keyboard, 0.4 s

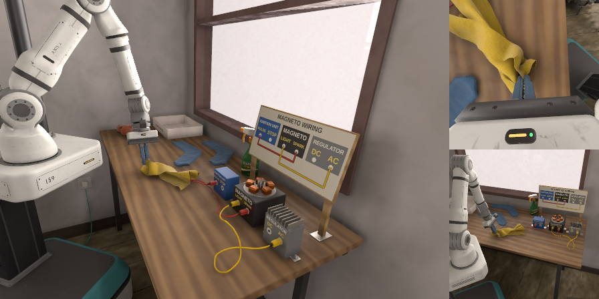R -293 411 926, 15 94 -29, -88 -1 -47, 2. Base. Camera 449, 2 35 94, 100 -5 0

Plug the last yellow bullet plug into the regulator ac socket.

> d1 f15 s1 z20
